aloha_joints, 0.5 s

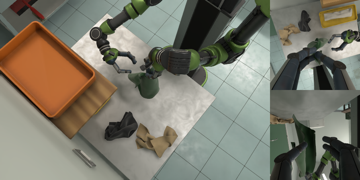R joints 23 -1 68 81 -85 149, 390 -121 986, -28 93 -23, -96 -29 1, 40, tips 0 -29 145, 12 28 147, -12 28 147. L joints -20 1 129 46 -108 109, 420 14 1191, 22 -13 -97, -33 -94 5, 0, tips 0 8 144, 12 -4 146, -12 -3 146. Torso joints 842. Base. Camera 729 210 2141, -21 -19 -96, -66 75 0
[-0.342, 0.021, 2.257, 0.795, -1.890, 1.898, 0.00, 0.000, 0.008, 0.144, 0.012, -0.004, 0.146, -0.012, -0.003, 0.146, 0.401, -0.020, 1.183, 1.409, -1.482, 2.600, 0.32, 0.000, -0.029, 0.145, 0.012, 0.028, 0.147, -0.012, 0.028, 0.147, 0.842, 0.000, 0.000, 0.000]

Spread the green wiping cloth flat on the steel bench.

[-0.362, 0.067, 2.196, 0.845, -1.977, 1.775, 0.00, 0.000, -0.015, 0.131, 0.012, 0.013, 0.137, -0.012, 0.015, 0.136, 0.357, 0.006, 1.125, 1.448, -1.513, 2.596, 0.32, 0.000, -0.029, 0.146, 0.012, 0.028, 0.147, -0.012, 0.028, 0.146, 0.842, 0.000, 0.000, 0.000]
